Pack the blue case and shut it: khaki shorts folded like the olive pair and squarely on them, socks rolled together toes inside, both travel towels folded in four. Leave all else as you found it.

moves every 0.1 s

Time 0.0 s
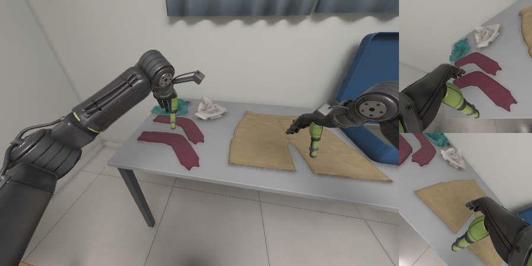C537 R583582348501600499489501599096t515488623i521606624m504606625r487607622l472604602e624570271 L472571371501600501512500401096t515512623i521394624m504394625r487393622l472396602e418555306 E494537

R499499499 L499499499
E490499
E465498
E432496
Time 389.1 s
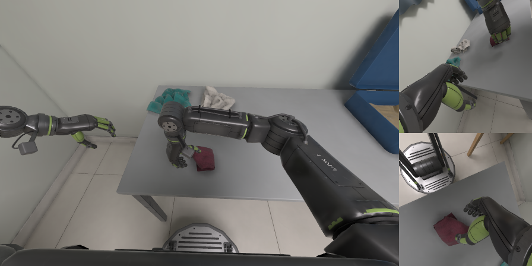C550 R489623326554580527428560465064t515507625i521586625m504587625r487587622l473589609e552575315 L407609336516598512424520439059t515490625i521416626m504416625r488415621l472413609e364553246 E501550

R505486501494502513500t500495500i500505500m500505500r500505500l500503499
R505490502494501513500t500495500i500504500m500504500r500504500l499505498
R506495502494501513500t500496500i500504500m500504500r500504500l499505498
R507497503494502513500t500495500i500505500m500505500r500505500l500505498
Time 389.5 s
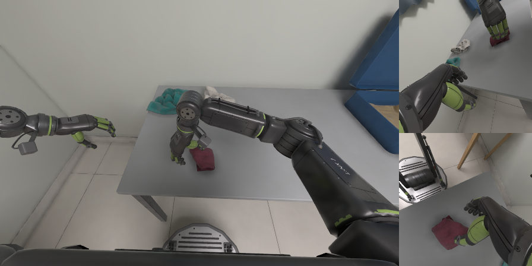C550 R490620327537591518417541462075t515502625i521592625m504592625r487593622l473591609e561578313 L407609336516598512424520439059t515490625i521416626m504416625r488415621l472413609e364553246 E501550

R509498504495502513500
R511499505495502513500t500496500i500504500m500504500r500504500l499506497
R512499506495502513500
R513500508494502513500t500496500i500504500m500504500r500504499l499505498
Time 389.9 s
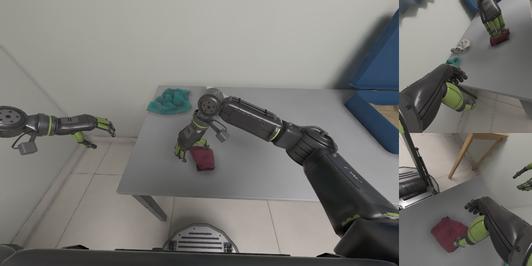C550 R494620329519598509410521463085t514497625i521597625m504597625r487597622l473595607e572583310 L407609336516598512424520439059t515490625i521416626m504416625r488415621l472413609e364553246 E501550

R514501509494502513500
R515501509495502512500t501497500i500502500m500503500r500503500l500505498
R513501507496502510500
R510501505497501508500
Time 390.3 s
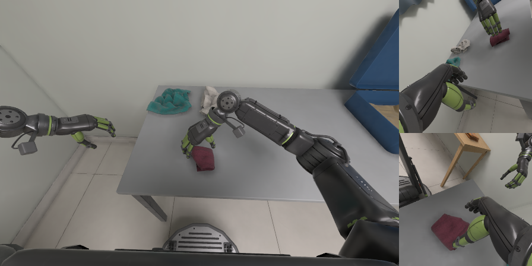C550 R499621333503600501407503464092t515493625i521600625m504600625r487601622l473599605e579587305 L407609336516598512424520439059t515490625i521416626m504416625r488415621l472413609e364553246 E501550

hold
R502499500500501501500
hold
R501499499500500500500
hold
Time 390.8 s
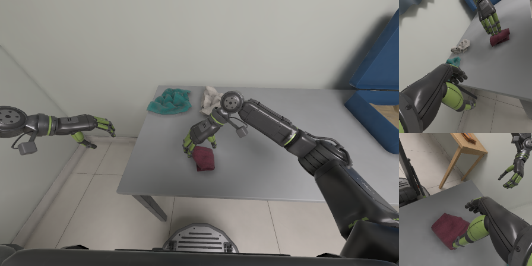C550 R499622333500600501406500465092t515493625i521600625m504600625r487601622l473599605e581589304 L407609336516598512424520439059t515490625i521416626m504416625r488415621l472413609e364553246 E501550

Ri500501500
R502502499500501500500
R503505499t500499500m500501500r500501500l499502499
R504508498500502500500
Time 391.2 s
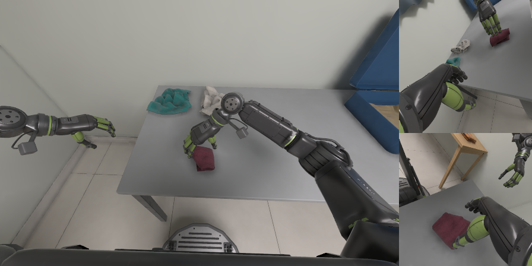C550 R500623333500600501406500466093t515492624i522601625m504601626r487602622l472599605e581589303 L407609336516598512424520439059t515490625i521416626m504416625r488415621l472413609e364553246 E501550

R505510498500503500500t500499500i499501500m500502500r500502500l500503499
R505511498500504500500
R505511498500504501500t500499500i500501500m500502500l500502499
R504511498500504501500t500499500i500501500
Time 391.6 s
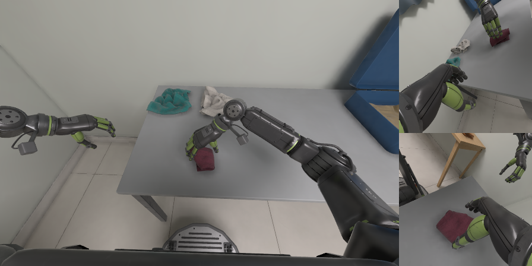C550 R502628333500600500404500471096t515491624i521603625m503603626r487603622l472602603e584592300 L407609336516598512424520439059t515490625i521416626m504416625r488415621l472413609e364553246 E501550

R503510498500503500500t500498500r501501500e505502496
R503510498499503500500
R502509500500503500500r500501500
R501510499500502500500
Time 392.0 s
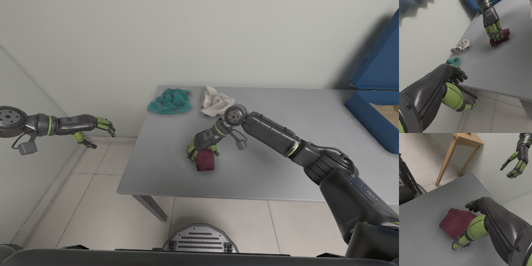C550 R502633332500600500403500475096t515490623i521602625m503603626r488604622l472602603e585593299 L407609336516598512424520439059t515490625i521416626m504416625r488415621l472413609e364553246 E501550

R501510499
R501510499
R500510499t500501501r500499500
R500509499
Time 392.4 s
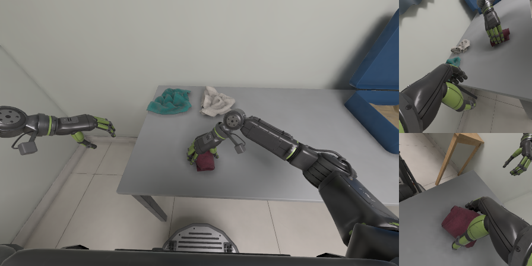C550 R502637332500600500403500476096t515490624i521602625m503603626r487604622l472602603e585595298 L407609336516598512424520439059t515490625i521416626m504416625r488415621l472413609e364553246 E501550

R501507500
R501506500
R501504499t500502500i500498500m501497500r500497500l500498501
R501502499t500505501i500499500m501500500r500495500l500496502
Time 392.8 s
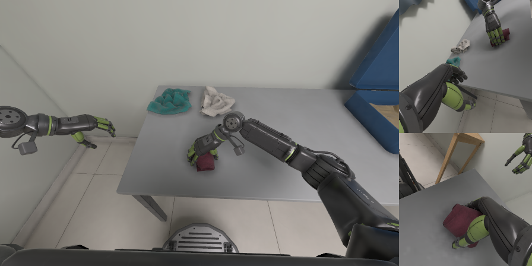C550 R502640332500600500403500476095t515492624i521601626m504602626r487603622l472602604e584596297 L407609336516598512424520439059t515490625i521416626m504416625r488415621l472413609e364553246 E501550

Rt500502500m500498500r500498500l500499501
Rt499503501i500504499m500499500r500497500l500498501
Rt500505501i500503499
R501500499t500501500i500501499m500497500r500499500
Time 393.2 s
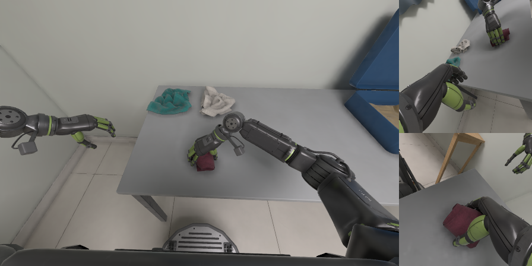C550 R502641332500600500403500476088t515497625i521600626m504601626r487598622l472597606e585596297 L407609336516598512424520439059t515490625i521416626m504416625r488415621l472413609e364553246 E501550

Ri500498499
Rt499500500i501500500m500499500r500498500l500499500
Rt500507501i500498501m500498500r500496500
Ri500497501
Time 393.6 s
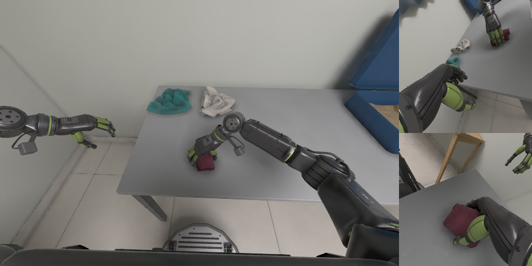C550 R502641332500600500403500476082t515500626i521598626m504598625r487595622l473593608e585597297 L407609336516598512424520439059t515490625i521416626m504416625r488415621l472413609e364553246 E501550

hold
Rl499503499
Rt500502500r500499500
Rl499502499
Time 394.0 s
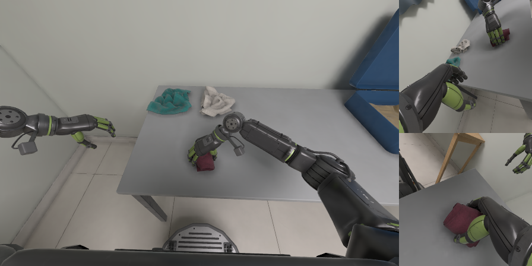C550 R502641332500600500403500476077t515504626i521596627m504597625r488594622l472595607e585597297 L407609336516598512424520439059t515490625i521416626m504416625r488415621l472413609e364553246 E501550

Rm500499500
Ri500499500
Rr500499500
hold
Rt500501500l500499501
hold
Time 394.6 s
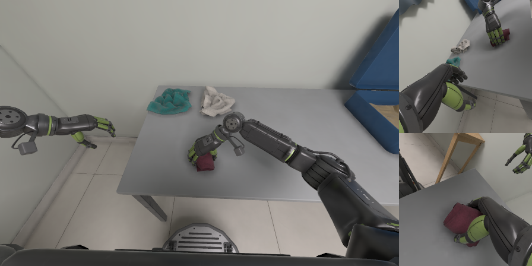C550 R502641332500600500403500476076t515505626i521595627m504596625r488593622l472595607e585597297 L407609336516598512424520439059t515490625i521416626m504416625r488415621l472413609e364553246 E501550

Rm500499500
hold
Rr500499500
R500498499
hold
Ri500499500
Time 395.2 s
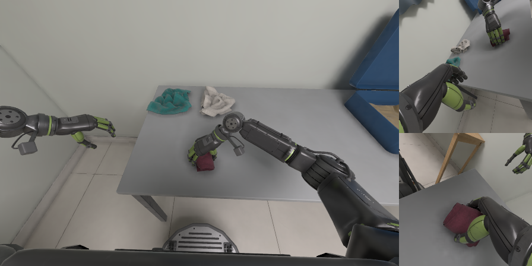C550 R502641332500600500403500476074t515505626i521593627m504595625r488593622l472594608e584596297 L407609336516598512424520439059t515490625i521416626m504416625r488415621l472413609e364553246 E501550

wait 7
Rt500505500i500498500m500498500
Rt500508500i500496500m500497500
Rt500509500i500496500r500499500l500499500
Rt500507499i500496500m500497500r500497500l500498501
Rt500506499i500496500m500496500r500496500l500497501
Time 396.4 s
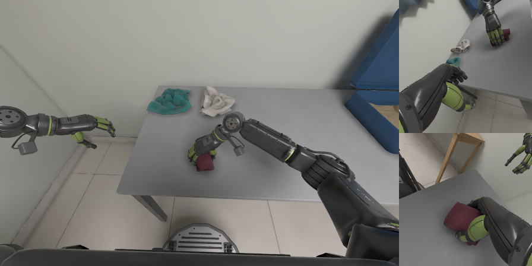C550 R502641332500600500403500476061t516514626i521589627m504592625r488591622l472593608e584596297 L407609336516598512424520439059t515490625i521416626m504416625r488415621l472413609e364553246 E501550

Rt500506498i500495499m500494499r500494500l500495501
R501500499t500508498i500492499m500492499r500492500l500493501
Rt500508499i500492499m500492500r500492500l500492500
Rt500509499i500492499m500492500r500491500l500492500
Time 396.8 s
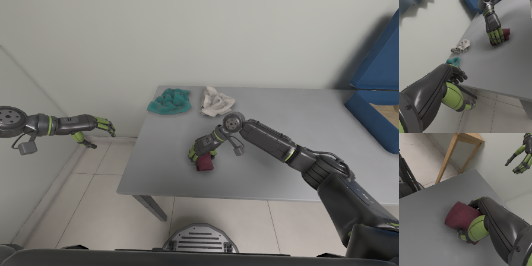C550 R502641332500600500403500476047t516521624i521582626m504585625r488584622l472586609e584597297 L407609336516598512424520439059t515490625i521416626m504416625r488415621l472413609e364553246 E501550

Rt500505499i500494499m500493500r500492500l500493500
Ri500495500m500494500r500493500l500494500
R501499500t499500500r500494500l500495500
R501498500m500497500l500496500
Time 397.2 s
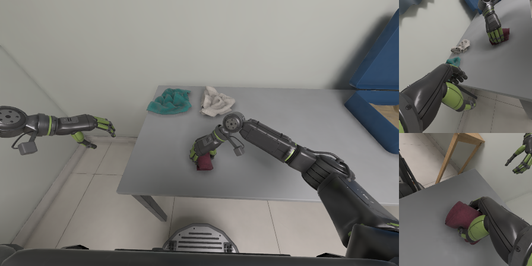C550 R502641332500600500403500476035t516526623i521574625m504576625r488574622l472575609e584597297 L407609336516598512424520439059t515490625i521416626m504416625r488415621l472413609e364553246 E501550

Rm500497500r500496500l500497500
Rt500500501l500497500
Rr500498500
Rt500499500r500500499l501500500
Rt500497500r500503500l500503500
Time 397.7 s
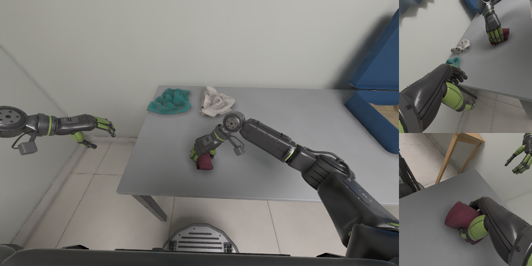C550 R502641332500600500403500476035t515524624i521574625m504574625r488570622l472572609e584596297 L407609336516598512424520439059t515490625i521416626m504416625r488415621l472413609e364553246 E501550

Rt500496500i500501500m500501500r500505500l500505500
Rt500496500
hold
hold
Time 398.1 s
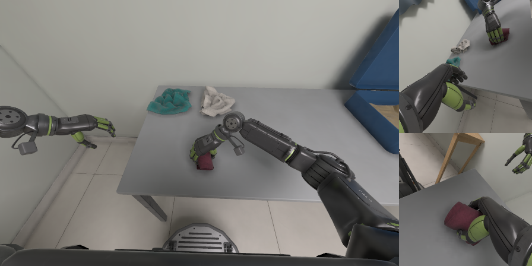C550 R502641332500600500403500476041t515519624i521575625m504575625r488575622l472576609e584596297 L407609336516598512424520439059t515490625i521416626m504416625r488415621l472413609e364553246 E501550

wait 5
Rt500501500i500499500m500499500
hold
R501500499t500502500i500498500m500498500r500499500l500499500
Rt500505500m500499500r500495500l500495500
R501501499t500510499i500496500m500498500r500494500
Rt501515497i500493499m500496499l500496500
Rm500496499r500497500l500497500
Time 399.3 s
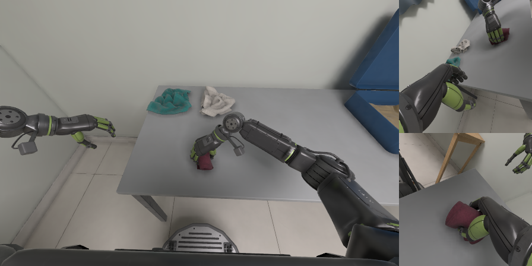C550 R502641332500600500403500476025t516530623i521569625m504572625r488569622l472571609e584597297 L407609336516598512424520439059t515490625i521416626m504416625r488415621l472413609e364553246 E501550

Rt500509498i500493499m500495499r500497500l500496500
Rr500497500
Rt500505499i500495499m500496500r500497500l501497500
Rt500506499i500495499r500497500l501497500
Rm500497500r500497500
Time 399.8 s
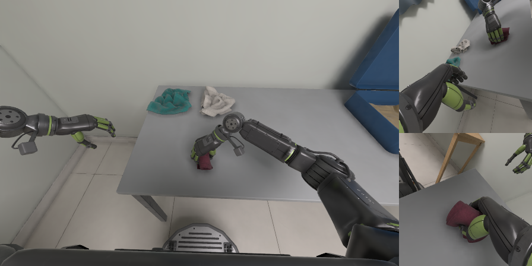C550 R502641332500600500403500476017t516534622i521565624m504567624r488566622l473567609e584597297 L407609336516598512424520439059t515490625i521416626m504416625r488415621l472413609e364553246 E501550

Rt500506499m500497500r500497500l500498500
Rt500504499r500497500l500498500
Rt500502500i500497500l500498500
Rt499500500i500498500r500498500l500498500
Rt499499501i500499500m500499500
Rt499499501r500498500l500499500
Rt499499500
Rl500499500
hold
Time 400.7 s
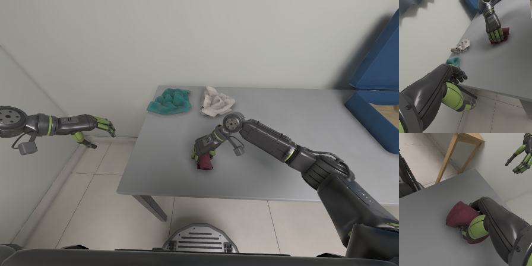C550 R502641332500600500403500476019t516531624i521565625m504565625r487561622l472563609e584597297 L407609336516598512424520439059t515490625i521416626m504416625r488415621l472413609e364553246 E501550

hold
Rt500500501
hold
R501499499
R501497499r500499500
R501494499l500499500
R501490500r500498499
R501487500
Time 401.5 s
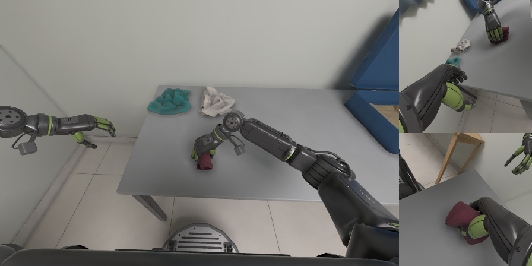C550 R502640332500600500403500476020t515529625i521565625m504565625r487560622l472562609e585596297 L407609336516598512424520439059t515490625i521416626m504416625r488415621l472413609e364553246 E501550

R501486499500501500500
R501485499
R501485499500502500500
R501486499
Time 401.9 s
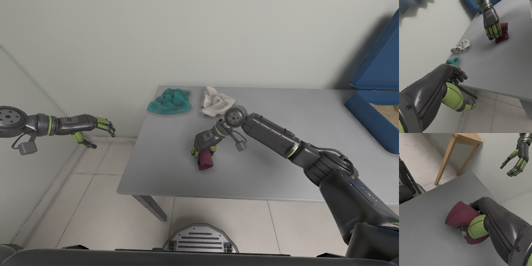C550 R502633332500600500403500477020t515529625i521565625m504565625r487559621l472561609e586594298 L407609336516598512424520439059t515490625i521416626m504416625r488415621l472413609e364553246 E501550

R501486499500502500500
R501486499500502500500
R502486499500502500500
R502486499500502501500
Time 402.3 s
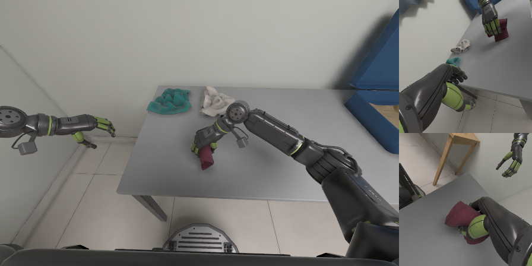C550 R503628332500600500402500480020t515529625i521565625m504565625r487559621l472561609e586592299 L407609336516598512424520439059t515490625i521416626m504416625r488415621l472413609e364553246 E501550

R502486499500502501500
R502486499500502500500
R502486499
R502486499500501500500
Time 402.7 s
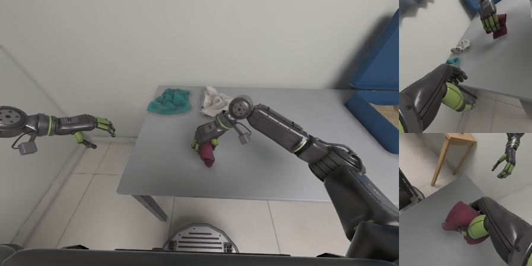C550 R503623332500600500401500483020t515529625i521565625m504565625r487559621l472561609e587590300 L407609336516598512424520439059t515490625i521416626m504416625r488415621l472413609e364553246 E501550

R502488499500502500500
R502491499
hold
R501498499
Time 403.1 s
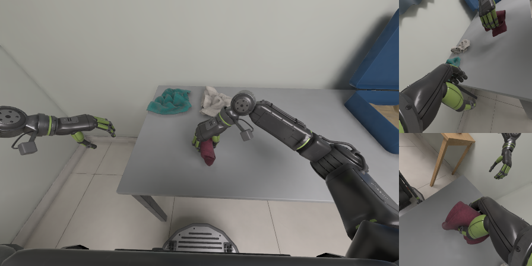C550 R504618332500600500401500485020t515529625i521565625m504565625r487559621l472561609e588588300 L407609336516598512424520439059t515490625i521416626m504416625r488415621l472413609e364553246 E501550

hold
hold
hold
hold
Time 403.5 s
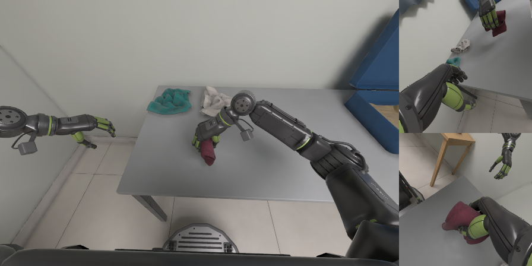C550 R504618332500600500401500485020t515529625i521565625m504565625r487559621l472561609e588588300 L407609336516598512424520439059t515490625i521416626m504416625r488415621l472413609e364553246 E501550

hold
hold
hold
hold
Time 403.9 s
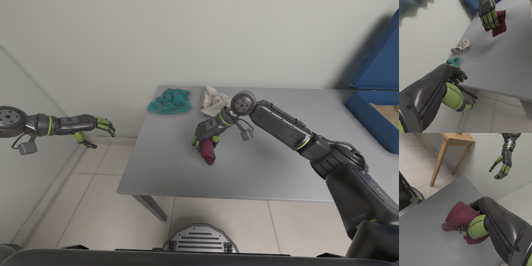C550 R504618332500600500401500485020t515529625i521565625m504565625r487559621l472561609e588588300 L407609336516598512424520439059t515490625i521416626m504416625r488415621l472413609e364553246 E501550

hold
hold
hold
R504495499500503500500
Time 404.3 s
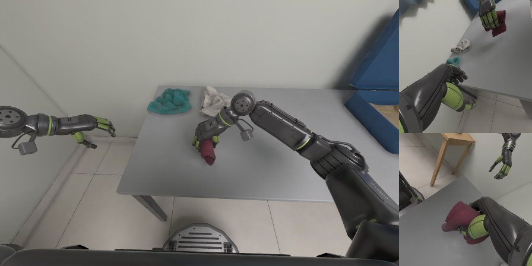C550 R504618332500600500401500485020t515529625i521565625m504565625r487559621l472561609e588588300 L407609336516598512424520439059t515490625i521416626m504416625r488415621l472413609e364553246 E501550

R508490499500507500500
R513484500501511499500
R517481501501514499500
R518480502500515499500
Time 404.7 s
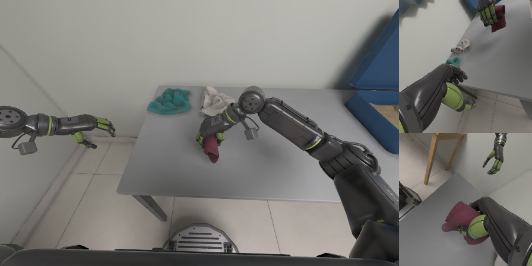C550 R508613333501600500400501500020t515529625i521565625m504565625r487559621l472561609e593586298 L407609336516598512424520439059t515490625i521416626m504416625r488415621l472413609e364553246 E501550

R518482502499515499500
R518483503500515498500
R518485503500515498500
R518488503500516499500e515489493
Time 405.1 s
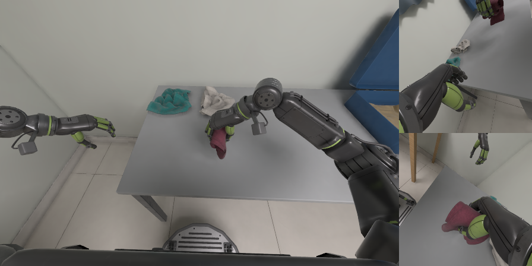C550 R516606335503600500403503523020t515529625i521564625m504565625r487559621l472561609e599582296 L407609336516598512424520439059t515490625i521416626m504416625r488415621l472413609e364553246 E501550

R517490502500516499500
R516492503499515499500
R515493503499515499500
R515494503499515499500
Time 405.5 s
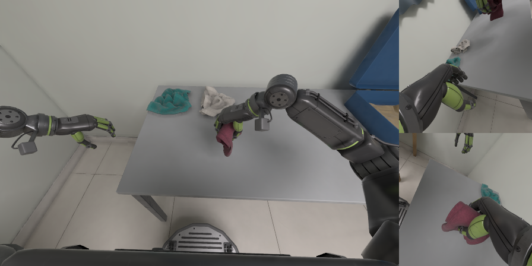C550 R522602336504600498411505545020t515529625i521564625m504565625r487559621l472561609e604578293 L407609336516598512424520439059t515490625i521416626m504416625r488415621l472413609e364553246 E501550

R515494503499515499500
R515495504499515499500
R515495504499515499500
R515495504499515500500
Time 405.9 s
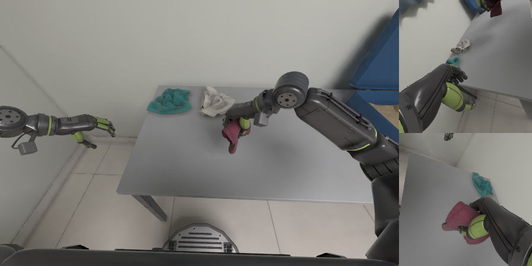C550 R528600338505600495421506562020t515529625i521564625m504565625r487559621l472561609e607576291 L407609336516598512424520439059t515490625i521416626m504416625r488415621l472413609e364553246 E501550

R515495504499516500500
R516495505499516499500
R516495505499515499500
R515495505499515499500
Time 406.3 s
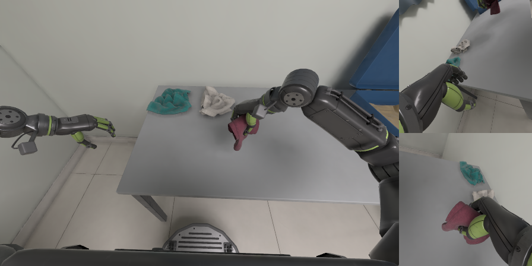C550 R534599340504600493438508578020t515529625i521564625m504565625r487559621l472561609e610575289 L407609336516598512424520439059t515490625i521416626m504416625r488415621l472413609e364553246 E501550

R515496505499515499500
R516496506499515499500
R516497506499515499500
R516497506499515499500
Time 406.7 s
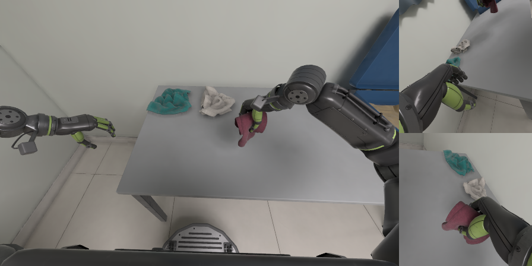C550 R541597343503599490460510591020t515529625i521564625m504565625r487559621l472561609e611573288 L407609336516598512424520439059t515490625i521416626m504416625r488415621l472413609e364553246 E501550

R516497507499516499500
R516497507499516499500
R516498507499515499500
R516498507499515499500
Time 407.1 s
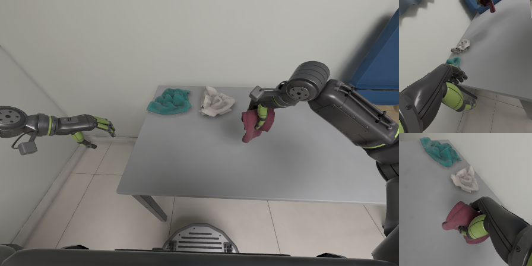C550 R548596347502599488482512598020t515529625i521564625m504565625r487559621l472561609e611572288 L407609336516598512424520439059t515490625i521416626m504416625r488415621l472413609e364553246 E501550

R516498507499515499500
R513498505499512499500
R510499504500508500500
R505499502500505500500
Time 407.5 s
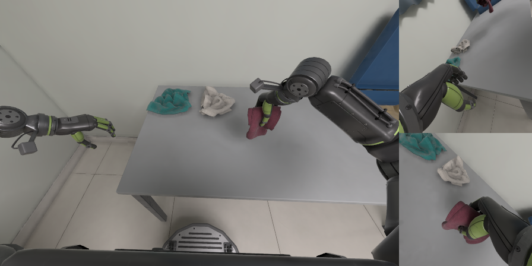C550 R553596349501599486499514599020t515529625i521564625m504565625r487559621l472561609e611572289 L407609336516598512424520439059t515490625i521416626m504416625r488415621l472413609e363553246 E501550

hold
hold
hold
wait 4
B500498500
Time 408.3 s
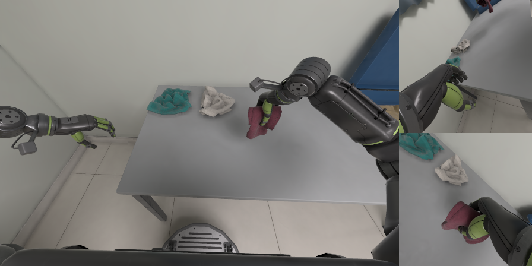C550 R553596350500599486502514599020t515529625i521564625m504565625r487559621l472561609e611572289 L406609336516598512424520439059t515490625i521416626m504416625r488415621l472413609e363553246 E501550

B501492500
B502484500
B502475500
B503466499
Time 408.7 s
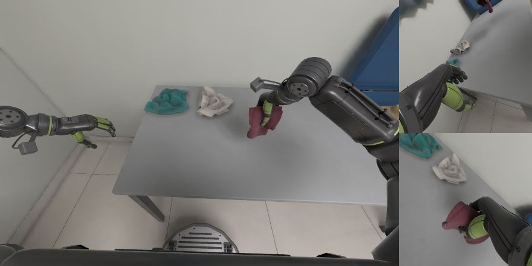C550 R554596350501599486502514599020t515529625i521564625m504565625r487559621l472561609e613572289 L407609336517598512424521439059t515490625i521416626m504416625r488415621l472413609e365553246 E501550

B504458499
B504452499
B505447500
B506441500
